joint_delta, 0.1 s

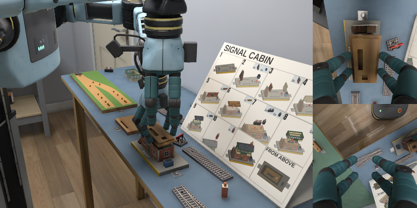R joints 131 67 -121 107 -74 92 126, 442 -323 1092, 0 0 -100, 0 100 0, 27, tips 19 -22 131, 19 22 131, -19 22 131, -19 -22 131. L joints 88 -2 -100 80 -93 83 112, 423 -82 930, 4 6 -100, 87 49 7, 51, tips 19 34 131, 19 -33 131, -19 -33 131, -19 34 131. Torso joints 733. Base. Camera 454 -816 1310, -4 92 -38, 100 5 -1

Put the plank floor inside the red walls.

R500500500500500500500499t500500499i500500500m500500500r500500500 L496492491495494501504485t500498500i500504499m500504499r500495499 B500500500
